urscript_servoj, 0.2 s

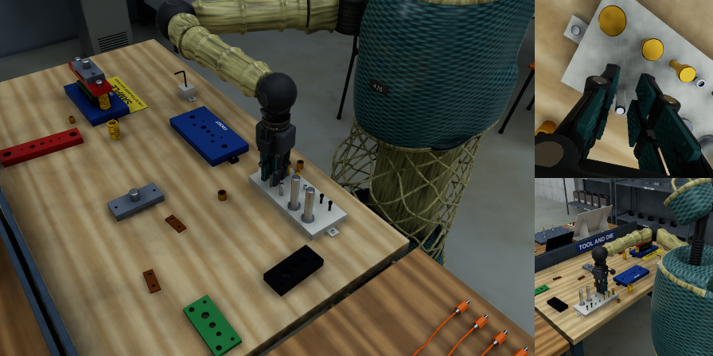R joints 90 34 91 122 -89 -92 -104, 575 -7 876, 0 -1 -100, -21 98 -1, 20. Torso joints 547. Base. Camera 1162 624 1632, -50 -56 -67, -75 66 1
servoj([1.5743, 0.5972, 1.5949, 2.1316, -1.5576, -1.5970, -1.8209])
rq_move(209)
set_torso([0.547])
set_base([0.000, 0.000, 0.0000])

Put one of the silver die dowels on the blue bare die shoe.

servoj([1.5740, 0.5982, 1.5948, 2.1317, -1.5575, -1.5964, -1.8218])
rq_move(254)
set_base([0.000, 0.000, -0.0001])
